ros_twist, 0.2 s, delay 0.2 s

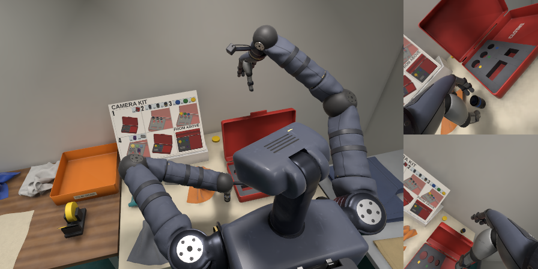R 602 -102 487, 0 0 -100, 100 0 0, 96, tips 15 -12 123, 21 106 124, 4 106 125, -13 107 122, -28 104 102. L 435 25 58, 0 0 -100, -96 28 0, 45, tips 15 -18 124, 24 -78 125, 6 -78 125, -10 -40 66, -21 -39 59. Base. Camera -230 222 977, 75 -12 -64, -22 -97 -7

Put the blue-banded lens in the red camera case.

right_twist: {linear: {x: 0.000, y: 0.000, z: 0.000}, angular: {x: 0.00, y: 0.00, z: 0.00}}
right_gripper: {position: 0.096}
right_thumb: {thumb_x: 0.000, thumb_y: 0.000, thumb_z: 0.000}
right_index: {index_x: 0.000, index_y: 0.000, index_z: 0.000}
right_middle: {middle_x: 0.000, middle_y: 0.000, middle_z: 0.000}
right_ring: {ring_x: 0.000, ring_y: 0.000, ring_z: 0.000}
right_little: {little_x: 0.000, little_y: 0.000, little_z: 0.000}
left_twist: {linear: {x: 0.000, y: 0.000, z: -0.010}, angular: {x: 0.00, y: 0.00, z: 0.00}}
left_gripper: {position: 0.046}
left_thumb: {thumb_x: 0.000, thumb_y: 0.000, thumb_z: 0.000}
left_index: {index_x: 0.000, index_y: 0.000, index_z: 0.000}
left_middle: {middle_x: 0.000, middle_y: 0.000, middle_z: 0.000}
left_ring: {ring_x: 0.000, ring_y: 0.000, ring_z: 0.000}
left_little: {little_x: 0.000, little_y: 0.000, little_z: 0.000}
cmd_vel: {linear: {x: 0.000, y: 0.000}, angular: {z: 0.00}}
